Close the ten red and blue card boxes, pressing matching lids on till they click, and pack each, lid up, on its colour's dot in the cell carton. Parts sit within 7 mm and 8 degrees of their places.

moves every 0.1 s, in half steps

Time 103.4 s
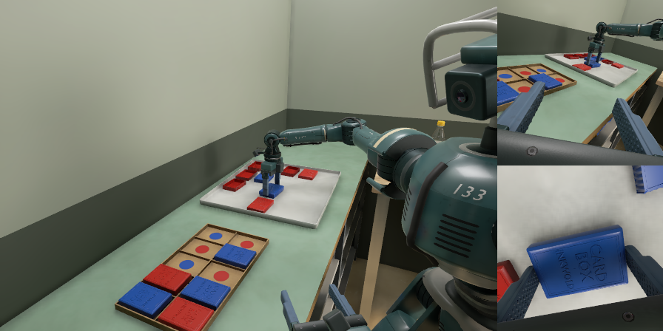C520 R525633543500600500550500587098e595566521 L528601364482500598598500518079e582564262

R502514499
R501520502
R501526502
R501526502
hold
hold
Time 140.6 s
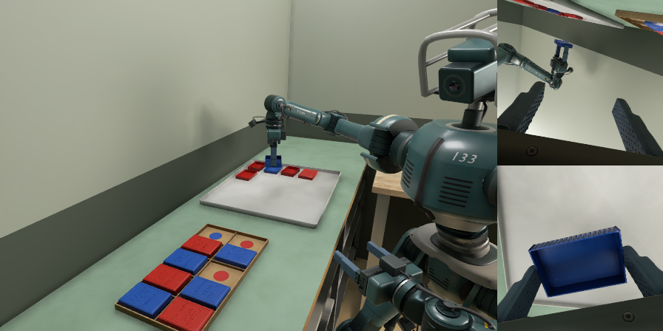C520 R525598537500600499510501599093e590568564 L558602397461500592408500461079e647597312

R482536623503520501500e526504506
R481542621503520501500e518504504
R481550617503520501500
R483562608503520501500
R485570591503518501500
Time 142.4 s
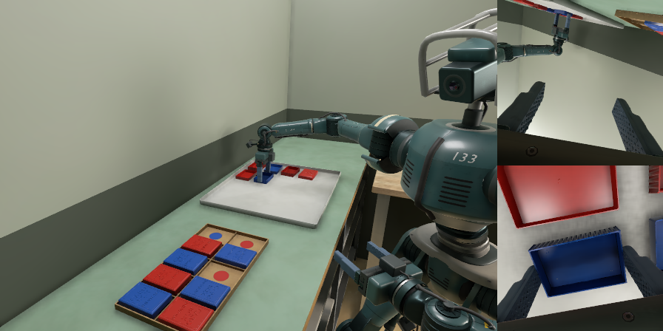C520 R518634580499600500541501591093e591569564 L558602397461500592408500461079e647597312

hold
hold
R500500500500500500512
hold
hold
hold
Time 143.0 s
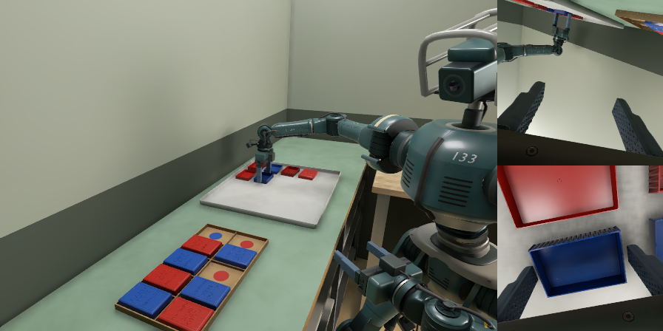C520 R518634580499600500541501591105e591569564 L558602397461500592408500461079e646597312

R500494500
R500480500502500499500
R502464503
R510450517
R520448539499498498500
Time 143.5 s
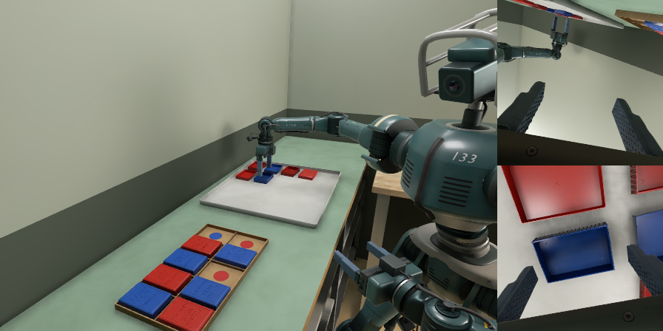C520 R520625583499600500540500592105e592569564 L558602397461500592408500461079e646597312

R533462566
R541480580
R542494582
R538502575
R530506561
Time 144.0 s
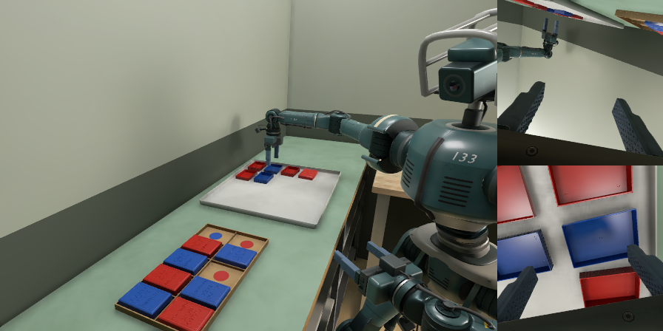C520 R530622603500600500540501592105e594568565 L558602397461500592408500461079e647597312

R523506544e495504498
R516504532e495506498
R509502520
hold
hold
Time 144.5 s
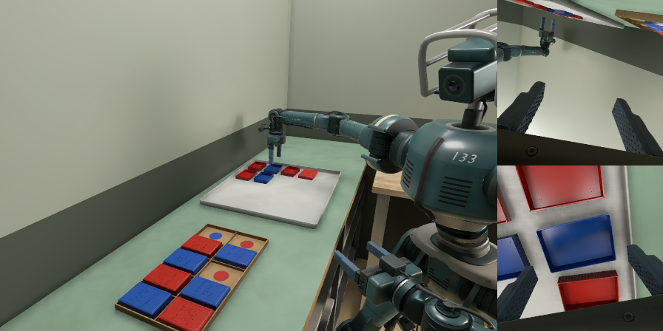C520 R533622609500600500540500592105e593569565 L558602397461500592408500461079e646597312

hold
hold
R494518501500500500505
R489536501
R491544500
R496544500500502500500
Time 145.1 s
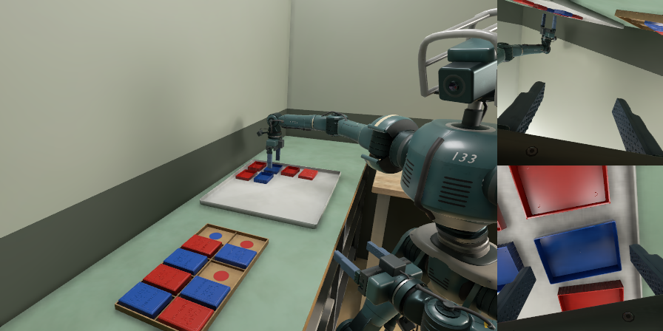C520 R531629609500600500540500592110e591569564 L558602397461500592408500461079e647597312

R498534501
R500520500
R500510500
hold
hold
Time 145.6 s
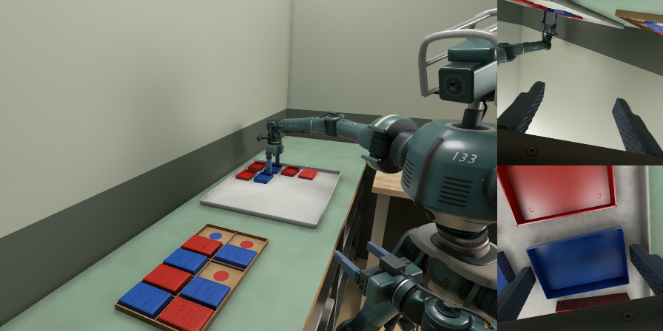C520 R531634610500600500541500591110e590569564 L558602397461500592408500461079e647597312

hold
R501500502500500500477 L500500500500500500506
hold
R500500500
hold
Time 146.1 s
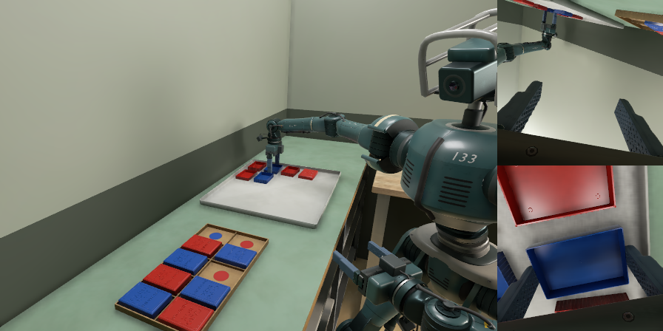C520 R531634610500600500541500591098e589569564 L558602397461500592408500461085e647597312

hold
hold
R500488500
R500470500
R501448493500496500500
R501426486500492500500
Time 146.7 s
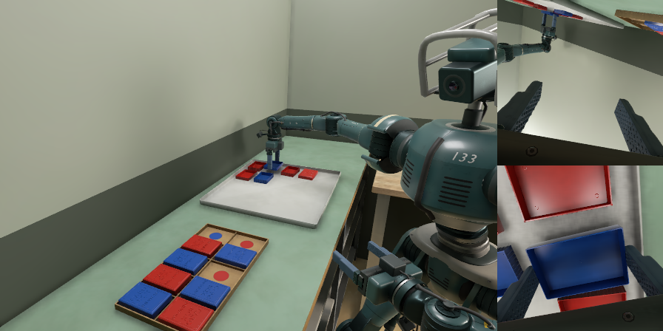C520 R531628609500600500539500592098e591569564 L558602397461500592408500461085e646597312

R501414465500488500500e526500506
R502414435499486498500e536504507
R502424409499484498500e538506506
R502438391499482498500e538498506
R504454381497482499500e537480504 Le498500501
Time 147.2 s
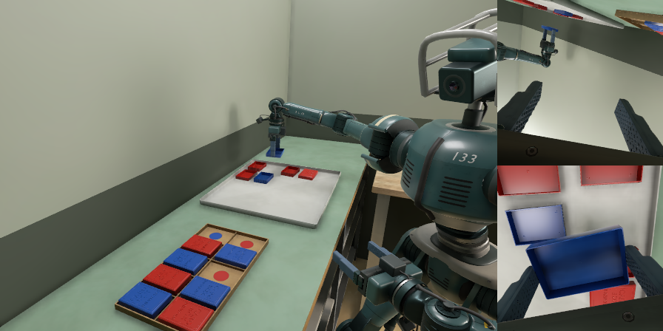C520 R532608594500600501528499596098e601569566 L558602397461500592408500461085e646597312

R504466373497482499500e531464503 Le500498500
R504474369497482499500e523468501
R504482369497482499500e509476500
R505488366496482498500 L500500500
R503492367496482498500
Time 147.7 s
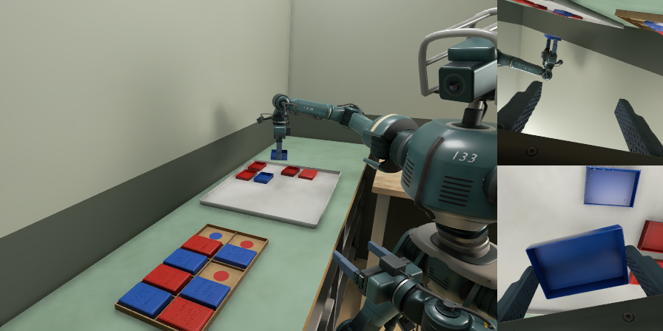C520 R533599557500600501510499599098e605562566 L558602397461500592408500461085e646597312

R503494367497482499500
R504496369497484499500
R506500368497484499500
R505502366497482499500
R505502366497482499500
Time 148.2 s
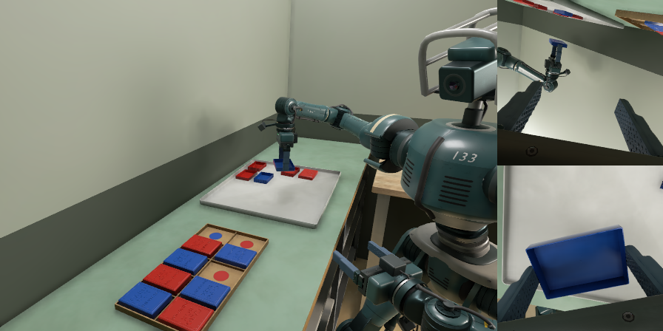C520 R534598522499600501494499600098e592562564 L558602397461500592408500461085e647597312

R505504366497482499500
R506506368499482498500 L497500511
R506508368499482498500 L489500529
R506508368497482499500 L479502553
R505508371497482499500e393510421 L472502576
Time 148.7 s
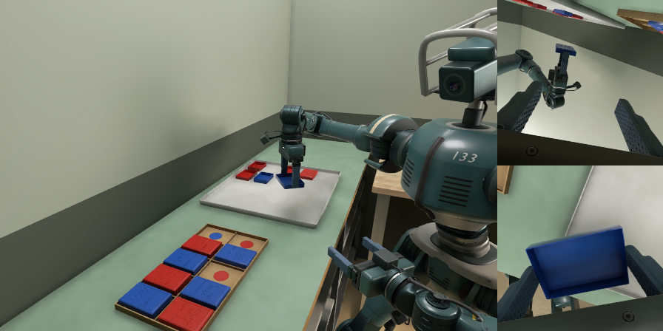C520 R535600490500600501479499598098e564567552 L557602401461500592408500461085e642599314

R504508373499482498500e401502411 L464502594
R504508385500484500500e417502411 L460502599
R505508399498486501500 L461502598
R504508415498490501500 L467500583
R503506436498492501500e467490445 L475500560
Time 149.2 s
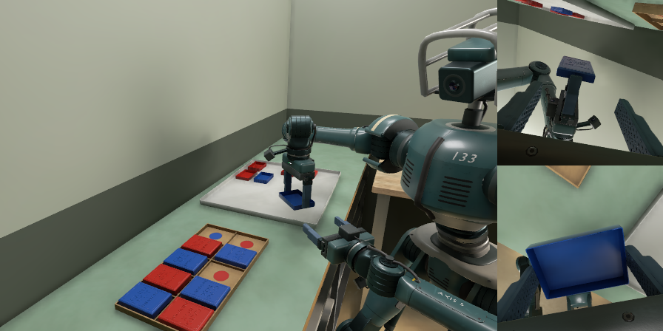C520 R536602457500600500464500593098e543568528 L546602428462500592408500462085e620603323

R502504455500494500500e479484466 L483500542
R501500477e493488483 L491500524
R500500491
hold
hold
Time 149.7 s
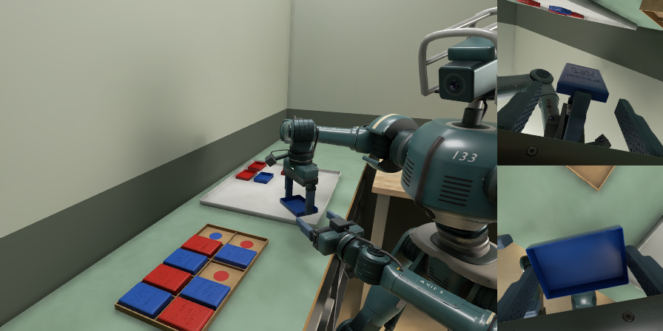C520 R537602450500600500462500592098e540566523 L544602434462500592408500462085e615602327

hold
hold
hold
R501500502
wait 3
L490500522
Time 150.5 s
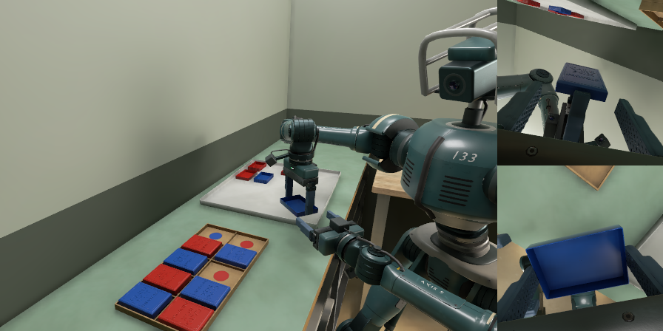C520 R537602451500600500462500592098e540566523 L544602434461500592408500461085e615602327

L479500544
L475498553
L478498550
L482498538
L487500526
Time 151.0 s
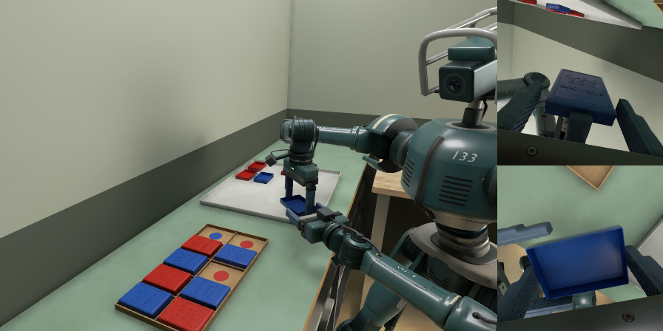C520 R537602451500600500462500592098e540566523 L538602445462500592408500462085e604602335

L494500513
hold
hold
hold
L499500498500500500471
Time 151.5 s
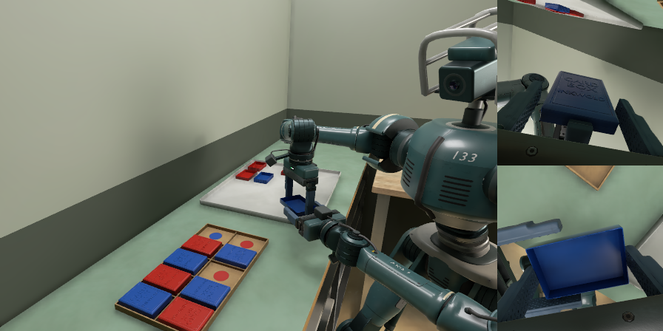C520 R537602451500600500462500592098e540566523 L537602448461500592408500461085e603602337

hold
hold
hold
L500500500
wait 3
R500500500500498500512
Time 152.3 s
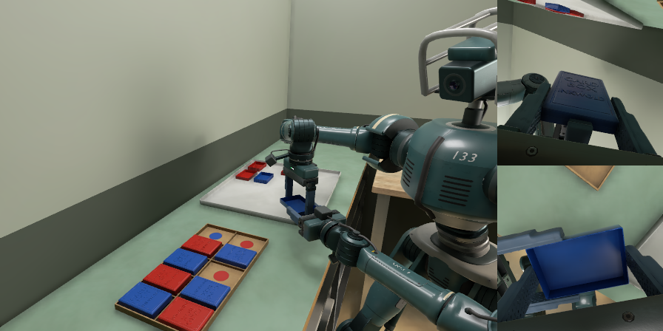C520 R537602451500600500462500592098e540566523 L537602448462500592408500462067e603602337

hold
hold
hold
R500486500
R500460500e501470502
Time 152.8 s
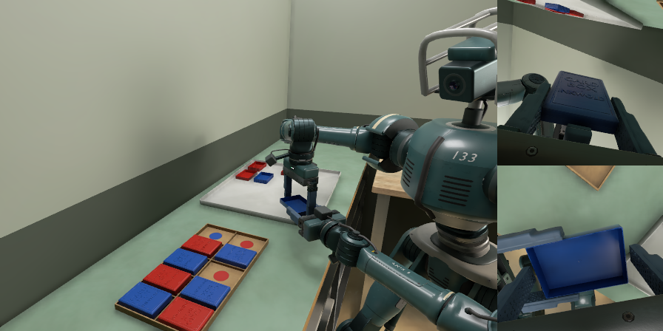C520 R537601451500600500461500592110e540565523 L537602448461500592408500461067e603602337

R500440500e502452499 L500500500506500490500
R500434500e503448498 L500498500514500469500
R500446500e504454495 L500498500523500443500
R500468500 L500500500531500420500
R500484500 L500500500538500405500
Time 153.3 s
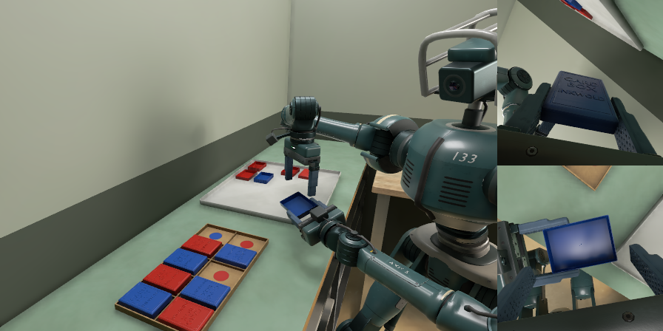C520 R537588451500600500461500592110e541554522 L537602448462500592413534464067e602600336

L500500500542498400500
L500500500542498400500
L500500500541500398500
L500500500541500398500
L500498500542500400500
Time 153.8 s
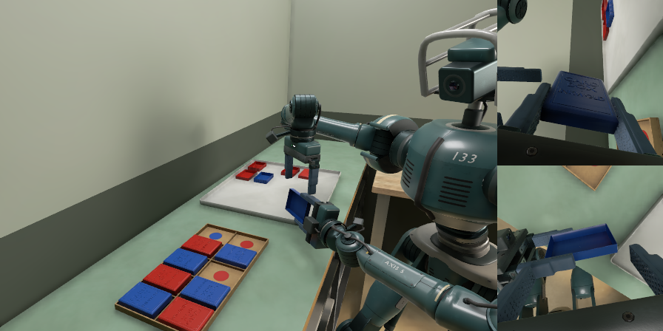C520 R537587451500600500461500592110e541554522 L537602448461500592492600496067e600595335

L500500500544500399500
L500498500542500400500
L500500500541500398500e489470497
L500500500540500401500
L500500500539500407500
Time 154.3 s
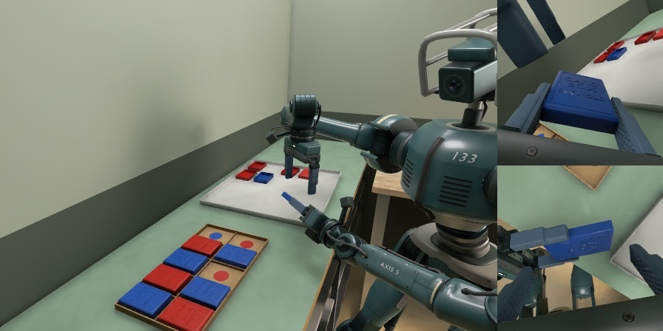C520 R537587451500600500461500592110e541554522 L537602448461500592569566529067e598590334

L500498500536500418500
L500498500528500431500
L499500498519500452500
L500500500513500470500
hold
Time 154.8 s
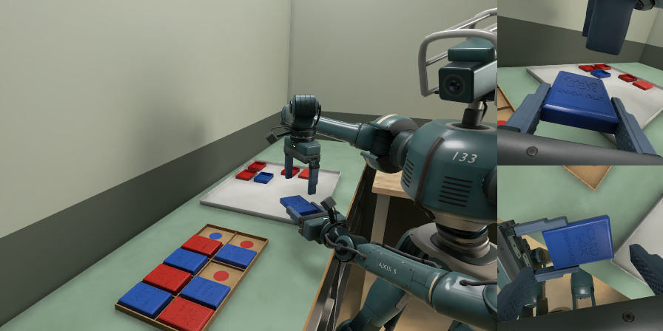C520 R537587451500600500461500592110e541554522 L537602448461500592592501539067e597586334

L500500500
hold
hold
R501524502500502500500
R501548502
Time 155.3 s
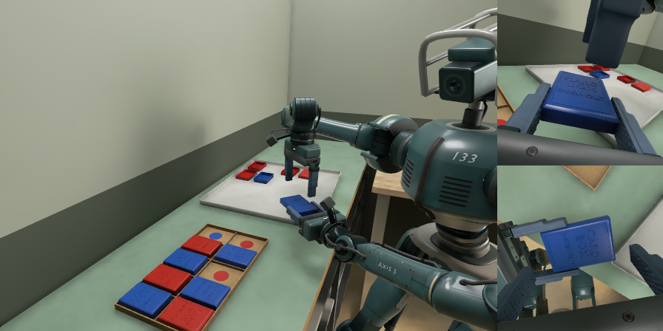C520 R537590451500600500462500592110e541555522 L537602448461500592592500539067e597586334

R500558500
R500558500500502500500
R500544500
R500528500
R500514500
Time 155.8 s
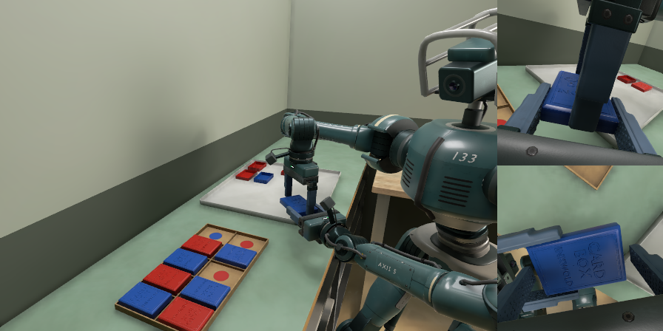C520 R537602451500600500463500593110e541560524 L537602448461500592592500539067e597586334

R500504500
hold
hold
R500500500500500500477
hold
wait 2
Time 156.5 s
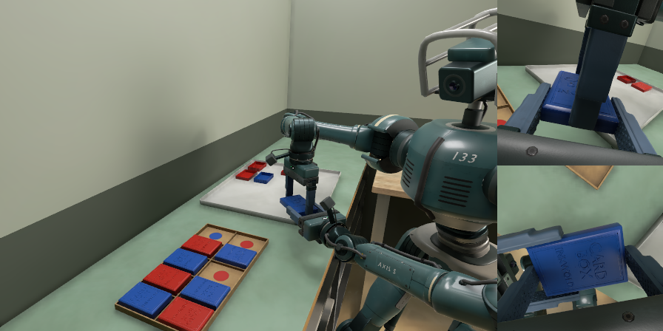C520 R537602451500600500462500593099e541561524 L537602448461500592592500539067e597586334

hold
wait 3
L499500498500500500518
hold
hold
hold
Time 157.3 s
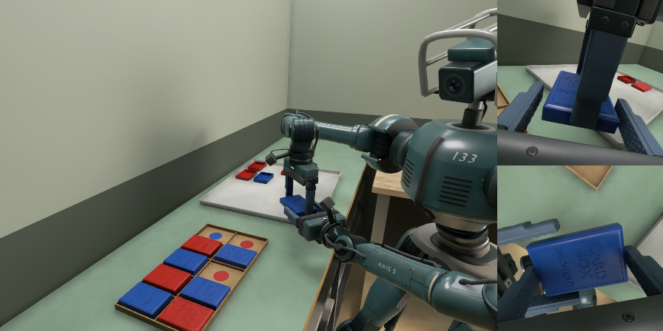C520 R537602451500600500463500593098e541561524 L537602448461500592592500539085e597585334

hold
hold
R500488500 L506500490
R500468500 L514500472
R499456514498504501500 L523500448
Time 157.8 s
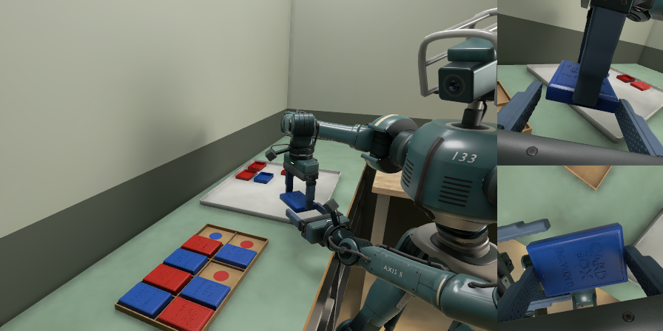C520 R537598451500600500463500593098e541559524 L539602443461500592592500539085e599585332

R495454544501508502500 L531500425
R490462579502514503500 L540498404
R487480606503520505500 L548498390
R485494623503522505500 L549500385
R485502628503522505500 L547500388e580440450
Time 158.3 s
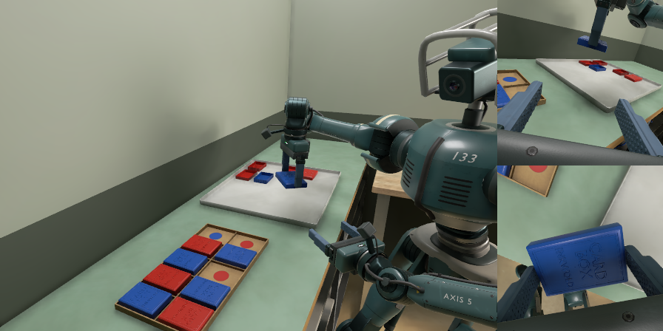C520 R534591477496600501478498598098e553560541 L550602416461500592592500539085e616573316

R484508631503522505500 L543500397
R484514631503522505500 L536498418502502499500
R483518629505522504500 L526500441
R484520626506522506500 L517500461
R484522626506522506500 L509500476
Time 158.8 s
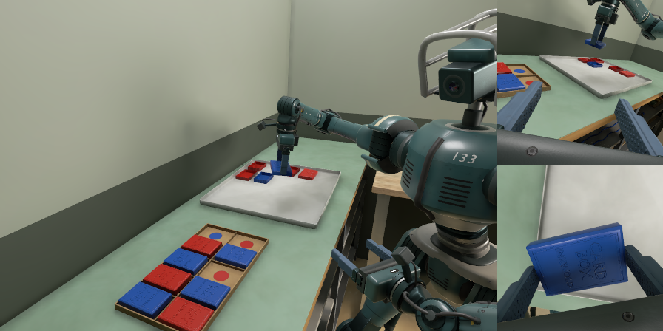C520 R530595508492600505498495600098e579566560 L558602398461500592592500539085e632565309

R484526626505522504500e579516529 Le505498497
R483528629505524504500e574516520
R485530628506524506500e563512515
R485534628506522506500e554506511
R484536626507522505500e542506506
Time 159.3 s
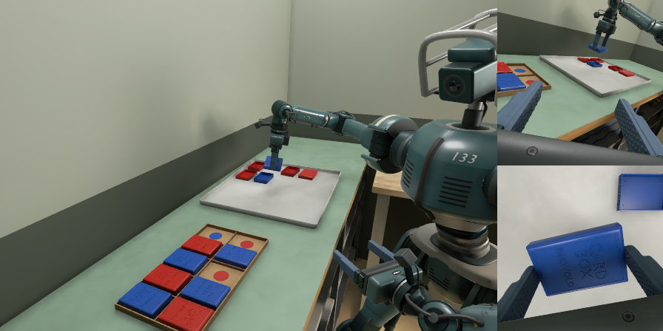C520 R526603543490599510519492598098e598569566 L558602397461500592592500539085e633564309

R486534621506522503500
R486534614505520504500
R487534599505518504500
R491528581506516503500
R492520560505512502500e497504499
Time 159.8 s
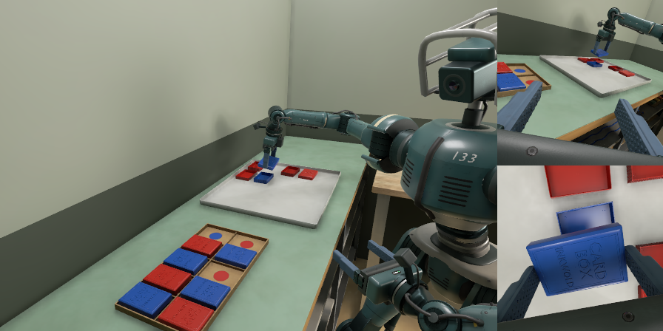C520 R523612571490598516537489592098e603568566 L558602397461500592592500539085e633564309

R493514541503508501500
R495508524
hold
R501500502501500502500
R500500500
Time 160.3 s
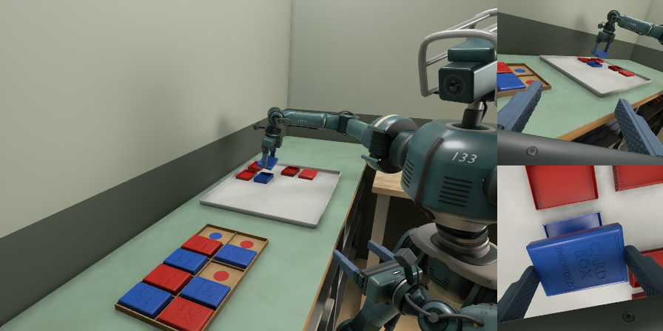C520 R523614577489598518540488591098e603569566 L558602397461500592592500539085e633564309

hold
R491516500
R480542505500502500500
R479558507
R489558504
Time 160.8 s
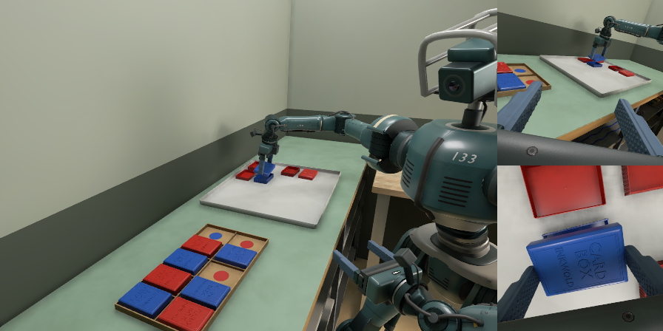C520 R519622578490598518541488590098e600568566 L558602397461500592592500539085e633564309

R498544501
R502528499
R501514502
R498506508
R495502512
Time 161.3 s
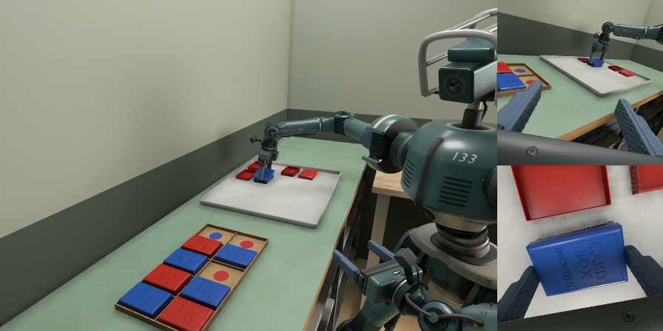C520 R519629579489598518541488590098e599568566 L558602397461500592592500539085e633564309

R495500512499500498500
R494502510493500495500
R495508507486500492500
R498512504481500488500
R501512502479500487500
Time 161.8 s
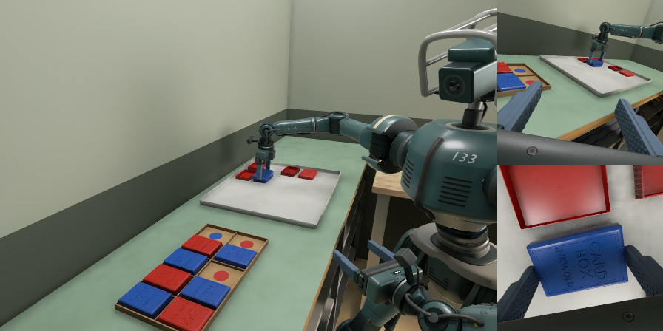C520 R518630581495600508541494591098e594568565 L558602397461500592592500539085e633564309

R500510500482500489500
R500508500
R500506500
R500502500500500500500
R500500500
hold
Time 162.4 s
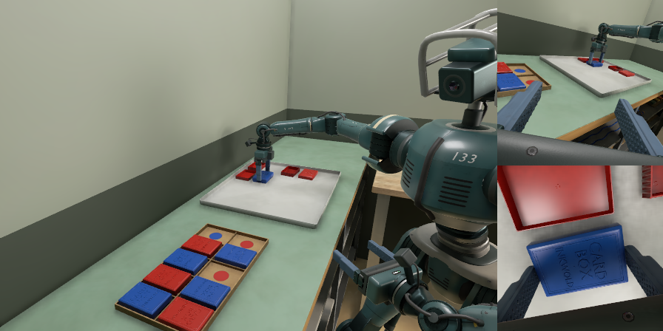C520 R518632581500600500540500592098e590568564 L558602397461500592592500539085e633564309

hold
R500506500
R500514500
R500520500
R501524502
R501524502
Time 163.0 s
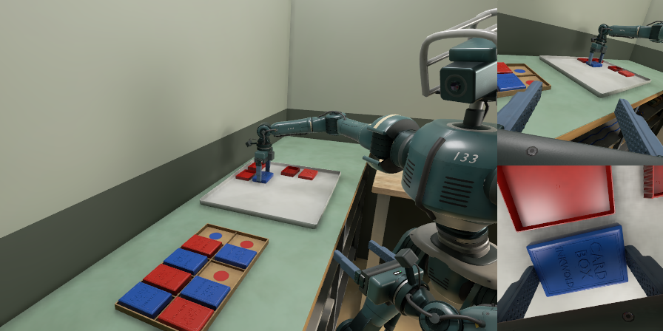C520 R518633581499600500540500591098e590568564 L559601397461499592592500539085e633564309

hold
hold
R501494502
R501464497500498496500e503506498 L497500502
R493436483499488498500e502508499
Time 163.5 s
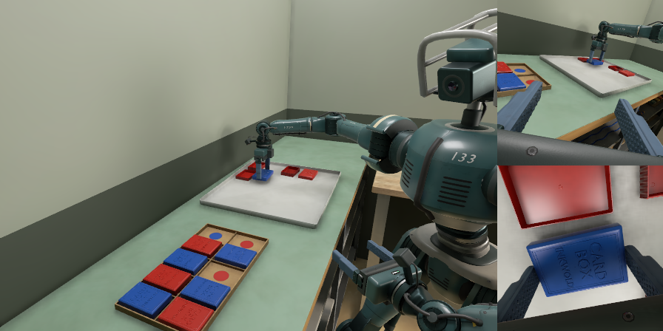C520 R517628581501600500539500592098e590568564 L558602397461500592592500539085e633564309

R488426463500476500500e497500499
R477438435500466500500
R466454407500460500500
R459468392500456500500
R459478387499456498500
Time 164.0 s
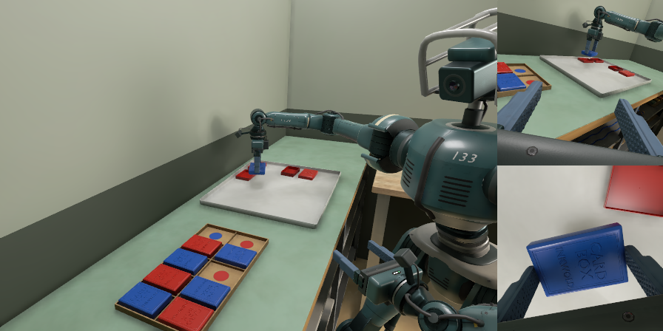C520 R511615562500600501509499600098e585567562 L558602397461500592592500539085e633564309

R460488385499456498500
R460494385498456501500
R457496384498456501500
R458498386500458500500
R460502385500456500500
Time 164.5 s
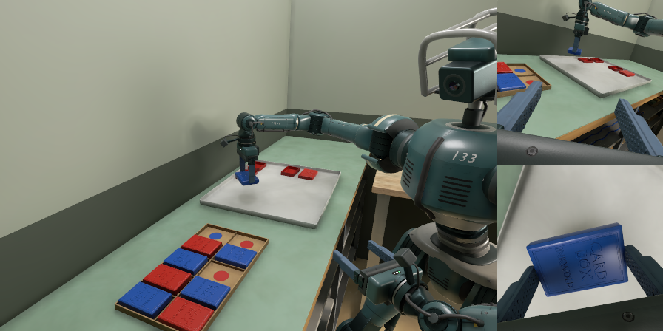C520 R498613527500600501463499593098e569565555 L558602397461500592592500539085e633564309

R459506383498456501500
R458506386498456501500
R457506384500456500500e431490436
R460508385500456500500e432488428
R461510387498458501500
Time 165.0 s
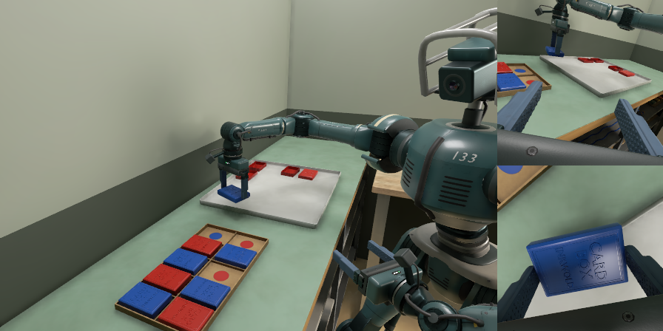C520 R487615495501600501428500570098e551563539 L558602397461500592592500539085e633564309

R463510394498460501500
R465508405500464500500
R471508420501470502500
R477508435499476503500
R484504456498482501500
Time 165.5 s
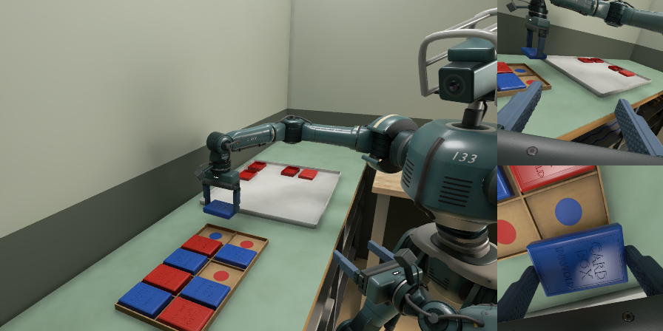C520 R479618473500600500411500546098e539564520 L558602397461500592592500539085e633564309

R491502473500488500500
R497502486
hold
hold
R491508484
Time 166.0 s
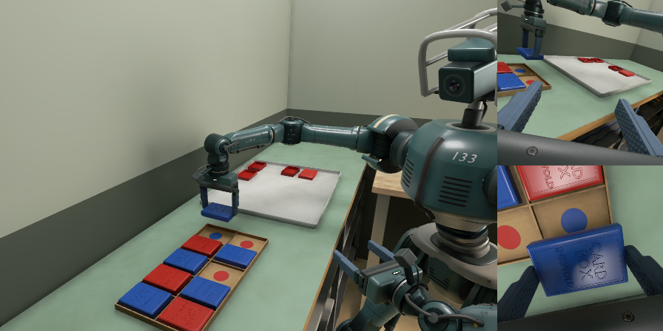C520 R478618470500600500410500543098e537564516 L558602397461500592592500539085e633564309

R485520465
R485538462
R487550473
R492550486
R498544497
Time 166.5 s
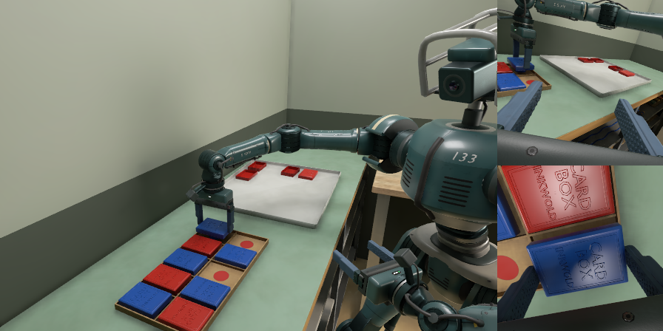C520 R475629463500600501410500543098e535569507 L558602397461500592592500539085e633564309

R498530501
R498520501
hold
R500502500
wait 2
R500502500500500500510
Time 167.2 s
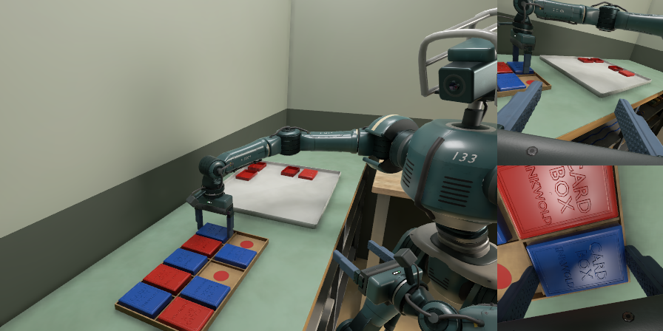C520 R475633463500600500410500543098e535571507 L558602397461500592592500539085e633564309

R500502500500500500505
hold
hold
R501488502
R501468502
